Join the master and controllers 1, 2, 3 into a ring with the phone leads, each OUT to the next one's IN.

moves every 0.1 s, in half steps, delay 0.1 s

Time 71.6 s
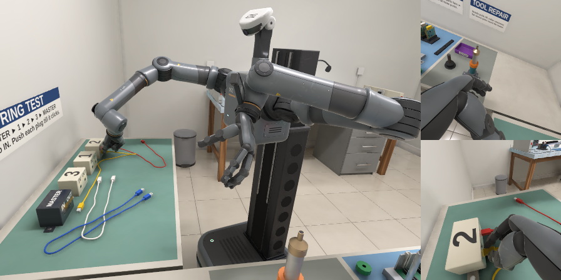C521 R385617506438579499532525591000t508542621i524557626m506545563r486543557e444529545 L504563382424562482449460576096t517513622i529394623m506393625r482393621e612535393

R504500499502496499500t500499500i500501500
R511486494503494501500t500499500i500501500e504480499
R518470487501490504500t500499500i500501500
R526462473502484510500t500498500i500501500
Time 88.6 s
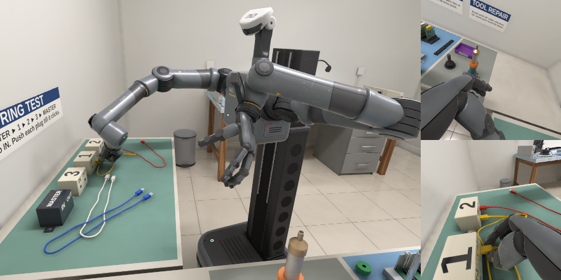C521 R391618482437577500524520595000t510542621i525559625m506544567r487541559e447537525 L504563383424562482449460576096t517513622i529394623m506393625r482393621e612535393

R495500493498500501500m500500497r500501498
R493500494492510501500
R490500491483520500500
R486500490479522501500t515529485m500501499r500501499
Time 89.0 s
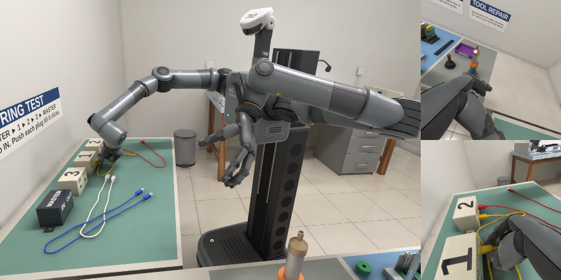C521 R391618482437577501530524592000t511542621i525559625m506544564r487542557e447538525 L505563383424562482449460576096t517513622i529394623m506393625r482393621e612535393

R481500488481518501500
R476500488485514501500
R474500486488510502500t511527485i497462477
R474502486492506501500
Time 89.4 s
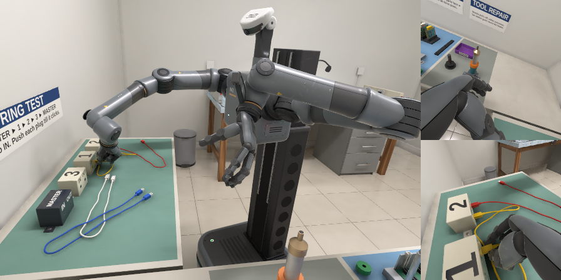C521 R390618481437577501543533584000t510545620i525561626m506545563r486543556e447540526 L505563383424562482449460576096t517513622i529394623m506393625r482393621e612535393

R479502489496498501500
R489502493507486502500t513522489i497459477
R497502497516478503500
R502500499518474502500
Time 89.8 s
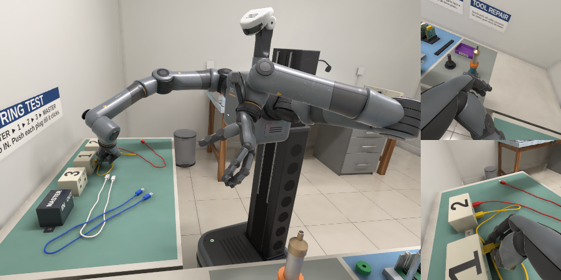C521 R389618481437577501540532586000t507548618i525562626m506545563r486543556e447540525 L505563383424562482449460576096t517513622i529394623m506393625r482393621e612535393

R504500500517474500500
R504500500513482500500
R502500499t513525486i497459476
hold
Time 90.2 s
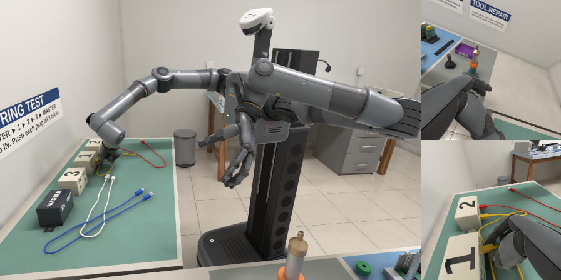C521 R390618482436577500527522594000t508545620i525561626m506545563r486543556e447538525 L504563382424562482449460576096t517513622i529394623m506393625r482393621e612535393

R499500498
Rt510520490i498468484 L498498501
R499498498t503507498i499489497 L498482501e493506494
R501496497500500500500t501500500i500501500 L500462500e489518489
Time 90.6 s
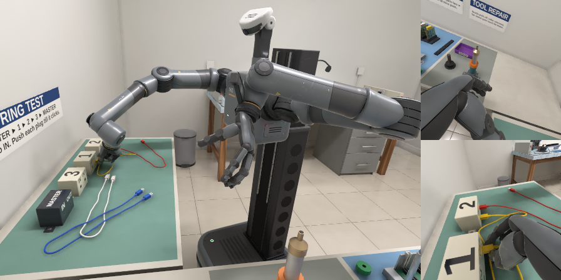C521 R390618482436577500527522594000t508544620i525560626m506545563r486543556e447538525 L504562383424562482449460576096t517513622i529394623m506393625r482393621e612535393

R508484499501504502500t500499500i500502500 L500440500e480522482
R514472503501510502500t500498500i500502500 L499428498e476504481
R520468507500518506500t500498500 L500438500e479496484
R521470511502526512500t501493501i500504499m500500502r500499502 L501460502e491490493
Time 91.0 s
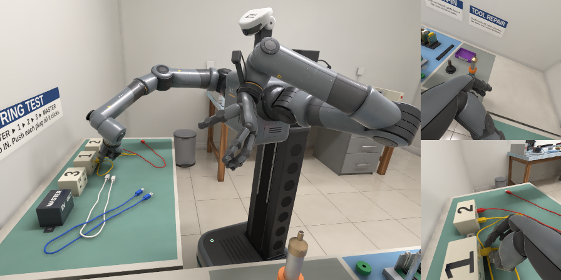C521 R392614482436576504532523592000t507543620i525564626m506545563r486543556e447536525 L504549382424562482449460576096t517513622i529394623m506393625r482393621e608537390

R521472511504530516500t505488502m500499505r500499505 L500480500e499492498
R522474513503530520500t507488503i500502499m500500506r500497507 L500496500
R522476518506532521500t507491502m500500506r500498507
R523478521508532521500m500500506r500499505
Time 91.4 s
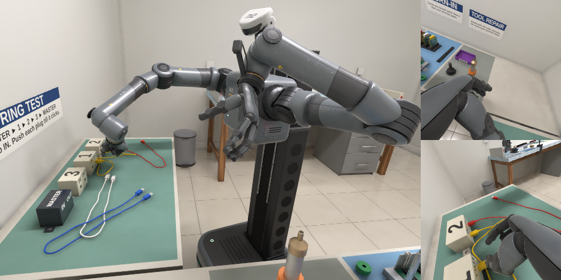C521 R397608486428567521548526584008t513531622i525567625m506545569r487541562e448534524 L504546382424563482449460576096t517513622i529394623m506393625r482393621e606536389

R522478524506534517500t503497501r500500503 L500500500
R523478528504534511500i500499500m500499504r500500502e504488492
R524480529504536505500e505482492
R525478531503538501500e502484495
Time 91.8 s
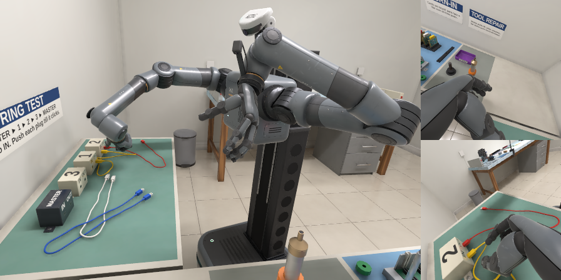C521 R402602492430557542565529570011t517527624i525566625m506544574r487540566e449533522 L504546382424562482449460576096t517513622i529394623m506393625r482393621e606536389

R523480534501538497500e498490505
R520482537501538497500e496492512
R521484539499538498500e494490517
R521486539500540500500
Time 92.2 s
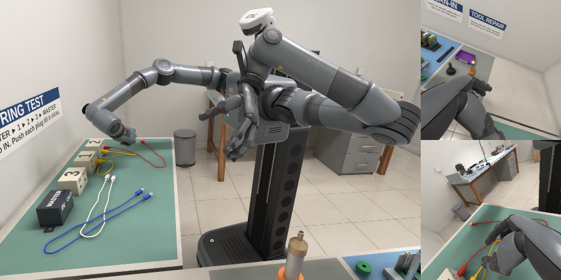C521 R407598500445557561583527549011t517527624i525565625m506544575r487540566e449530523 L504546382424562482449460576096t517513622i529394623m506393625r482393621e606536389

R522488541501540497500
R521490544501538497500
R521490544499538498500e491494538
R521494544499538498500e494488534
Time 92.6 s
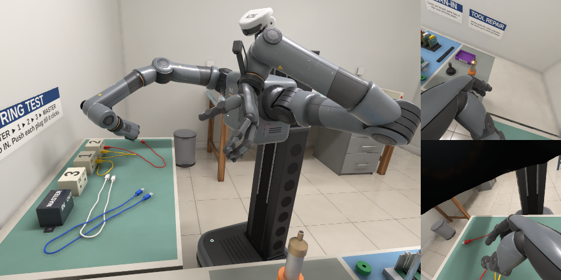C521 R413595510466558574594526523011t517527624i525565625m506544575r487540566e447529530 L504546382424562482449460576096t517513622i529394623m506393625r482393621e606536389

R519496544499540498500
R519498544499538498500 L502500499
R517500545494536496500
R517500545487536494500
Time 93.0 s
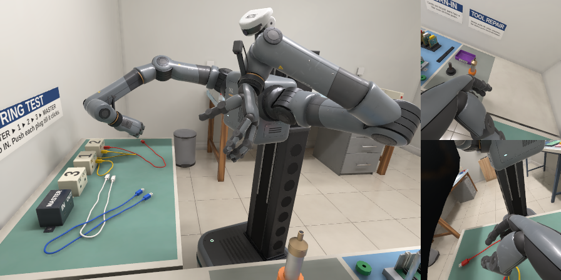C521 R418595519490559580597525494011t517527624i525565625m506544575r487540566e445527540 L504546382424562482449460576096t517513622i529394623m506393625r482393621e606536389

R515502541482534496500
R515504539478530498500
R512508538476530498500
R512512538477532500500
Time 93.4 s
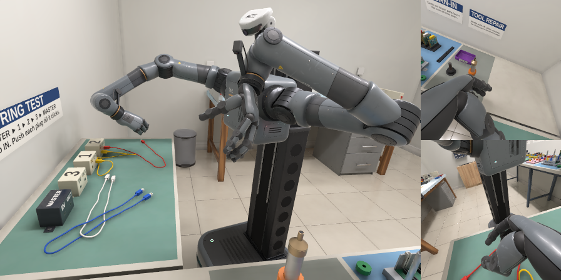C521 R422595528510570571593519468011t517527624i525565625m506544575r487540566e445526555 L504546382424562482449460576096t517513622i529394623m506393625r482393621e607536389

R511516534483530500500
R508518531487526500500
R505522524494518500500
R504520516497512499500
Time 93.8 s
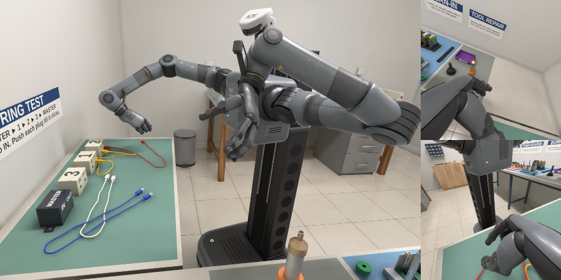C521 R425599535524578558583515447011t517527624i525565625m506544575r487540566e448527570 L504546382424562482449460576096t517513622i529394623m506393625r482393621e607536389

R503512507
hold
R500500500
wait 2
B500500504
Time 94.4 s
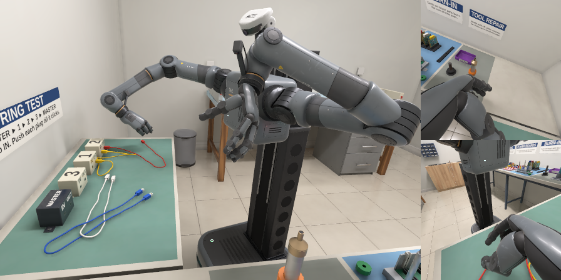C521 R425602536526578557581514444011t517527624i525565625m506544575r487540566e449528572 L504546382424562482449460576096t517513622i529394623m506393625r482393621e607536389

B500500512
B500500523
B500500534
R501498497 L504500499 B500500542
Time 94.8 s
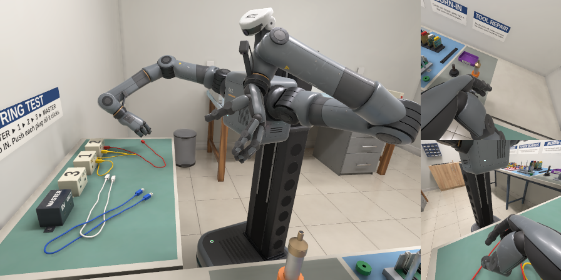C521 R424602530523578558584514447011t517527624i525565625m506544575r487540566e447528569 L510546380425562478445460574096t517513622i529394623m506393625r482393621e610536391

B500500549
R501500497 B500500555
B500500562
L502500499 B500500568
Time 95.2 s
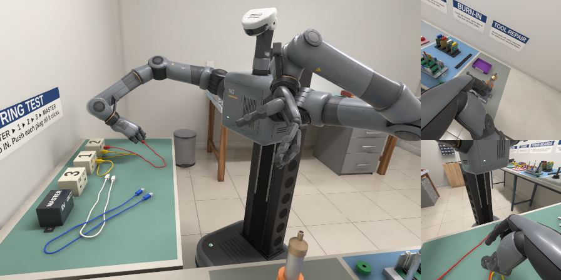C521 R422602509514578561591514461011t517527624i525565625m506544575r487540566e439528552 L531546374429562467435460564096t517513622i529394623m506393625r482393621e627537400

B500500573
B500500577
B500500579
R500500500 B501500582
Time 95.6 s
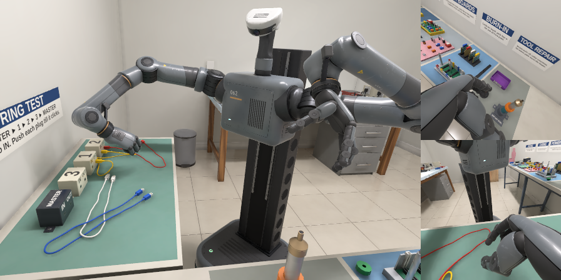C521 R425602479500578563597514482011t517527624i525565625m506544575r487540566e432528525 L561546371438562452422460548096t517513622i529394623m506393625r482393621e648537417

B501500583
B500500582
B500500579
R501498502 B500500576
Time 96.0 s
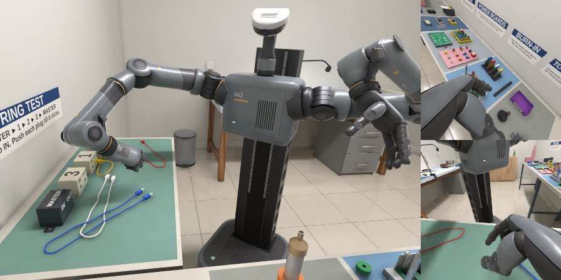C521 R436602446485578561599514507011t517527624i525565625m506544575r487540566e431528493 L594546376452562438413460527096t517513622i529394623m506393625r482393621e667537442

B500500572
B500500568
B500500562
B500500555
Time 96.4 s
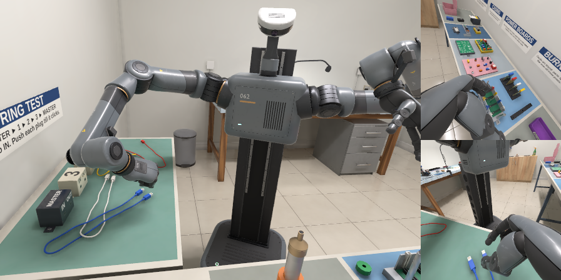C521 R452602421472578556595514528011t517527624i525565625m506544575r487540566e438528465 L621546387467562429409460508096t517513622i529394623m506393625r482393621e679537468

B501500547
B501500539
R498500501 L497500499 B500500531
R496500501 B500500522
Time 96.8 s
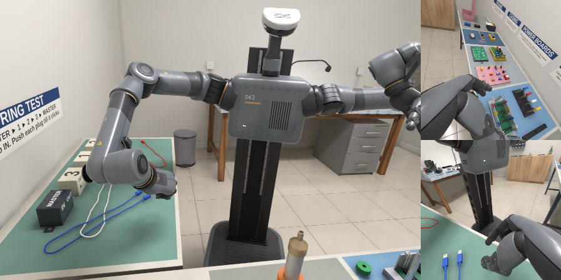C521 R465602407464578552590514541011t517527624i525565625m506544575r487540566e445528447 L637546396477562425408460495096t517513622i529394623m506393625r482393621e683537486

L498498501 B500500512
L497498499 B500500503
R498502501 B503500491
B507500477
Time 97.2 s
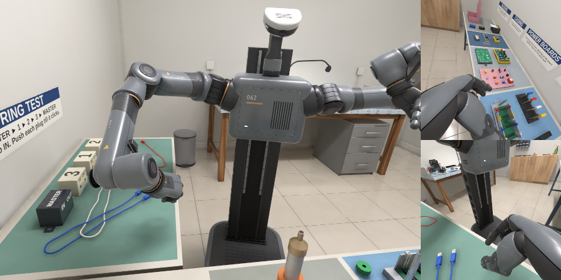C521 R467602405463578551589514544011t517527624i525565625m506544575r487540566e448528443 L640546399479562425409460492096t517513622i529394623m506393625r482393621e684536491

R498502501 L499502496 B512499462
L496502495 B516499450
R496502500 L494500496 B519499442
B521499436
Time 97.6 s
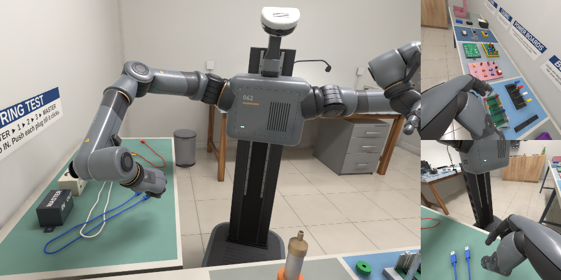C521 R455602412469578555594514532011t517527624i525565625m506544575r487540566e441528450 L625546383470562428408460504096t517513622i529394623m506393625r482393621e681536474

B523498430
B524498427
B523498429
B523498432
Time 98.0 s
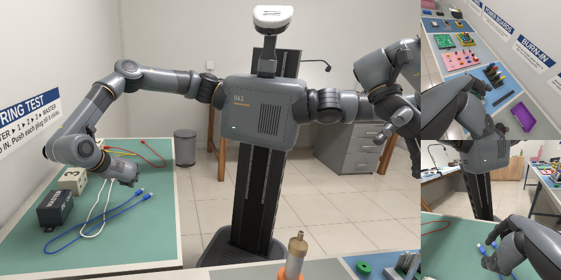C521 R434602427482578560598514511011t517527624i525565625m506544575r487540566e429528467 L594546362455562436411460524096t517513622i529394623m506393625r482393621e669536438

R501498502 B521498435
B518499444
B515499454
B512499464
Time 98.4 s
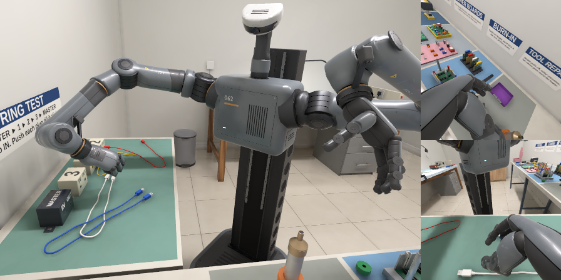C521 R419602443494578562599514492011t517527624i525565625m506544575r487540566e422528484 L564546349444563446417460540096t517513622i529394623m506393625r482393621e652536408

R502498499 B507499476
L504500500
R503498497
R504498499 L505498502
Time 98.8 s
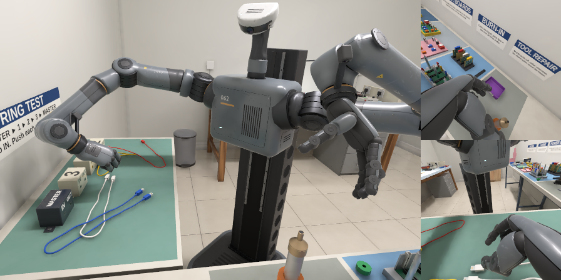C521 R415602448498578563598514486011t517527624i525565625m506544575r487540566e420528491 L555546346441563449420460544096t517513622i529394623m506393625r482393621e643536398

hold
hold
L498500501
hold
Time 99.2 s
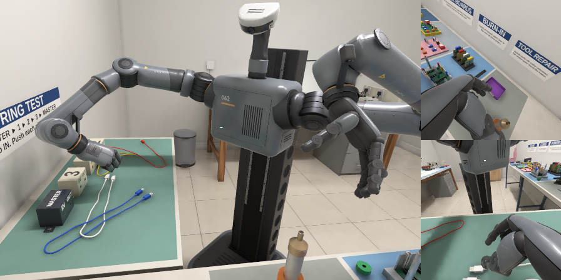C521 R416602448497578563598514487011t517527624i525565625m506544575r487540566e420528490 L556546346441562449420460544096t517513622i529394623m506393625r482393621e644536399

hold
hold
hold
R499514498
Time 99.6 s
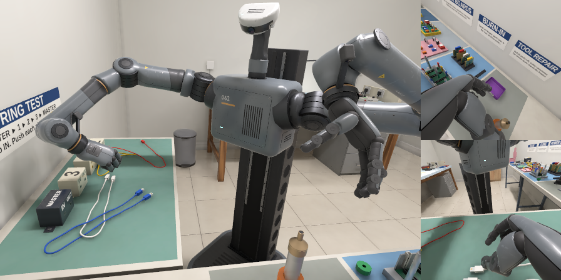C521 R416602448497578563598514487011t517527624i525565625m506544575r487540566e420528491 L556546346441562449420460545096t517513622i529394623m506393625r482393621e644536399

R499532498
R496554501500502500500
R494566507
R496554508
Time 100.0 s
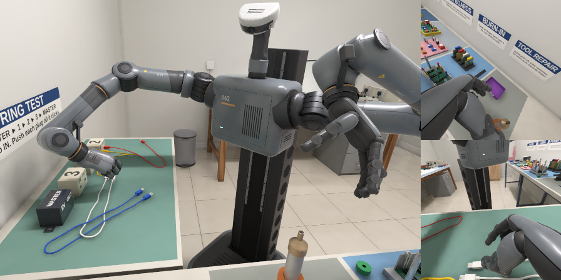C521 R415610448498578563598514486011t517527624i525565625m506544575r487540566e420532489 L556546346441562449420460545096t517513622i529394623m506393625r482393621e644536399

R498534507500500500500
R500514504
hold
hold
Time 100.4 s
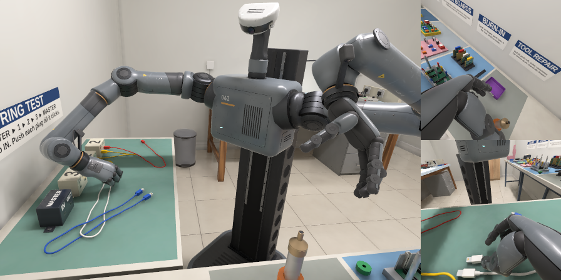C521 R415617449498578563598514485011t517527624i525565625m506544575r487540566e420536488 L556546346441562449420460545096t517513622i529394623m506393625r482393621e644536399

hold
hold
hold
R502500499
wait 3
R498512501
R497524503
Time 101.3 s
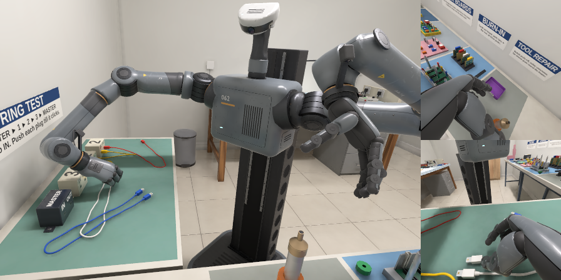C521 R415617449498578563598514485011t517527624i525565625m506544575r487540566e420536488 L556546346441562449420460545096t517513622i529394623m506393625r482393621e644536399

R496526506
R496520506
R497512510
R497504514
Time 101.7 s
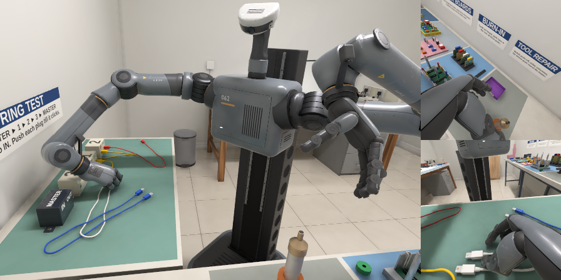C521 R414622450498578563598514485011t517527624i525565625m506544575r487540566e420539487 L556546346441562449420460545096t517513622i529394623m506393625r482393621e644536399

R497502516
R497504514
R497506510i500501500
hold
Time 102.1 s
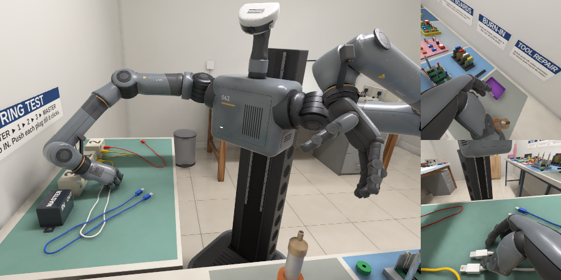C521 R414622453498578563598514485011t517527624i525565625m506544575r487540566e420538489 L556546346441562449420460545096t517513622i529394623m506393625r482393621e644536399

hold
hold
R497506510t500505500i500496500
R496506512
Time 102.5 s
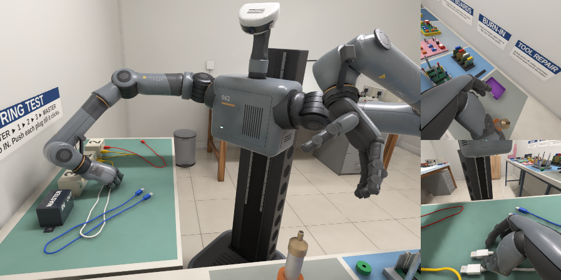C521 R414622453498578563598514485010t517527624i525565625m506544575r487540566e420538489 L556546346441562449420460545096t517513622i529394623m506393625r482393621e644536399

R496506512t500505500i500496500
Rt500505500i500495500
Rt500505500i500495500
Rt499505500i499495500
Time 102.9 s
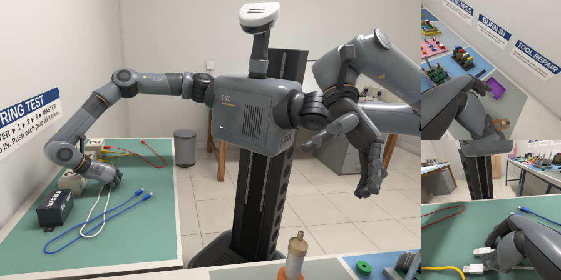C521 R413622454498578563598514486004t518531624i525561625m506544575r487540566e420538490 L556546346441562449420460545096t517513622i529394623m506393625r482393621e644536399

Rt499502500i500498500
Rt500505498i500496498m500500499
Rt500509497i499492497m500500497r500500497
hold
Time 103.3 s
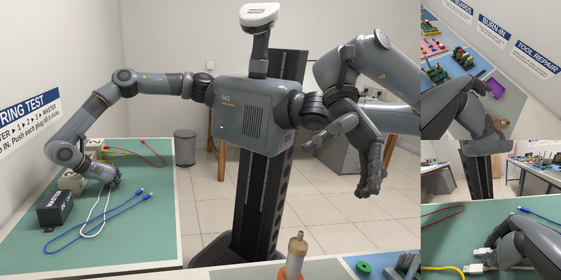C521 R413622454498578563598515486002t518532624i524558625m506544575r487540566e420538490 L556546346441562449420460545096t517513622i529394623m506393625r482393621e644536399

R501506504m500500497r500500497
R501502504t500510498m500500497r500500497
R501492502499498498500m500500497r500500497
R502480499499492498500m500500497
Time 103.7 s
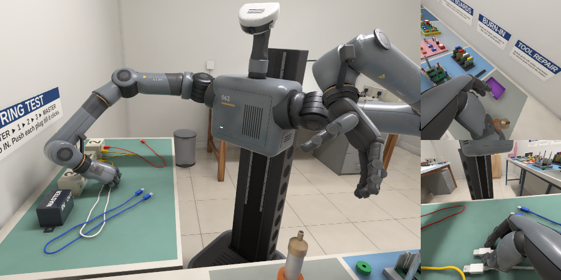C521 R413622454498578563598515486001t517532624i524557625m506544571r487540563e420538490 L556546346441562449420460545096t517513622i529394623m506393625r482393621e644536399

R504470492500484500500t502507498i500495498m500500497r500500497
R505466485500474500500t502504499i500497499m500500497r500501498
R509464478502466499500
R508466469502464499500m500501500r500501501 L502500499
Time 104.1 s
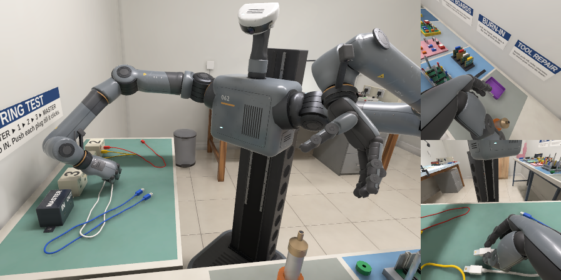C521 R414616453490578562599514498001t517534624i524558625m506544567r487540559e420534489 L556546347441562449420460545096t517513622i529394623m506393625r482393621e644536399

R506470466500462500500m500500501
R506474464500462500500e514476456
R507478461501462502500e515480454 L498500501
R506482459501462502500
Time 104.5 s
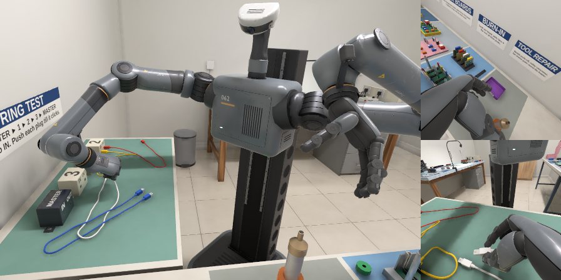C521 R414610446473578557596514526001t517534624i524558625m506544567r487541560e422530481 L556545346441562449420460545096t517513622i529394623m506393625r482393621e644537399

R503488458500462500500
R503492458500462500500
R503494458500464500500
R503498456500464500500
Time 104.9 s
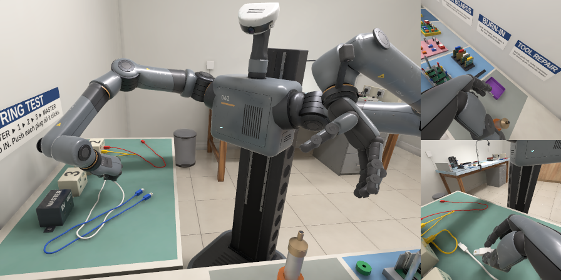C521 R415607436458578546584514553001t517534624i525558625m506544568r487541560e425528472 L555546346441562449420460545096t517513622i529394623m506393625r482393621e644536399

R501502457500462500500
R500504460500462500500
R498506460500462500500
R496510461499462503500
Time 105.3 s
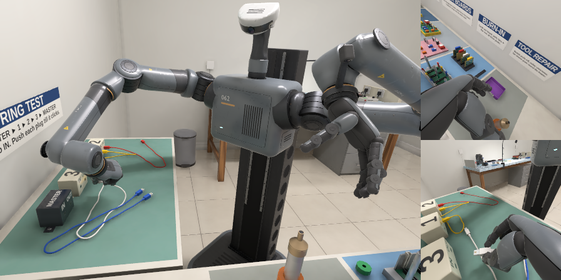C521 R414607426447578533566514574001t517534624i525558625m506544568r487541560e429528464 L556546346441562449420460545096t517513622i529394623m506393625r482393621e644536399

R494514462499462503500
R493516464500460500500
R490520467500462500500
R488526473500464500500
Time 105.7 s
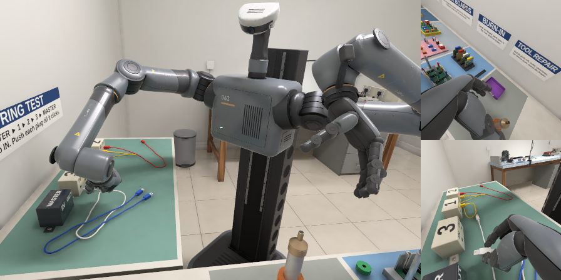C521 R413610417439578516541514590001t517534624i525558625m506544568r487541560e433528458 L556546346441562449420460545096t517513622i529394623m506393625r482393621e644536399

R485526482500468500500
R486522490500474500500
R487520494500484500500
R492516496498492501500
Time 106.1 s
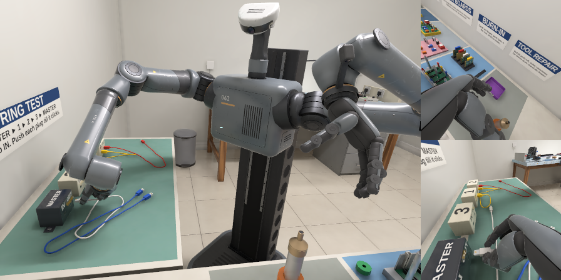C521 R409616412437578501518514597001t517534624i525558625m506544568r487541560e434529456 L556546346441562449420460545096t517513622i529394623m506393625r482393621e644536399

R495508498
hold
hold
hold
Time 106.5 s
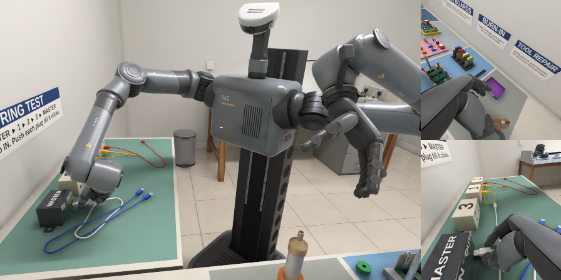C521 R408618412437577498515515598001t517534624i525558625m506544568r487541560e434530456 L556546346441562449420460545096t517513622i529394623m506393625r482393621e644536399

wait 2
R500498500499502498500
R498498501497506499500
R496500501497508499500
R496500501497508499500
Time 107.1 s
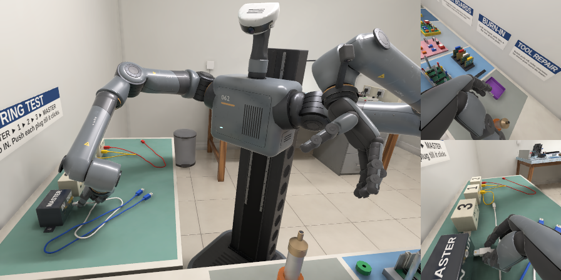C521 R408618412437578499518516597001t517534624i525558625m506544568r487541560e434530456 L556546346441562449420460545096t517513622i529394623m506393625r482393621e644536399

R494500500
R494500500
R494500500
R493500498
